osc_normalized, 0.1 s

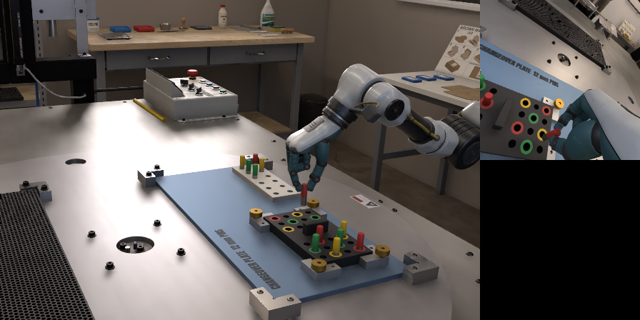R 575 -418 95, 0 0 -100, 86 -51 0, 0, tips 15 37 124, 16 58 125, 7 45 64, -10 42 56, -22 42 51. Base. Camera 1425 316 533, -64 -70 -33, -75 67 4

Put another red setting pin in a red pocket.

[0.035, 0.066, -0.015, 0.000, 0.000, 0.000, 0.99, 0.000, 0.000, 0.000, 0.000, 0.000, 0.000, 0.000, 0.000, 0.000, 0.000, 0.000, 0.000, 0.000, 0.000, 0.000, 0.000, 0.000, 0.000]
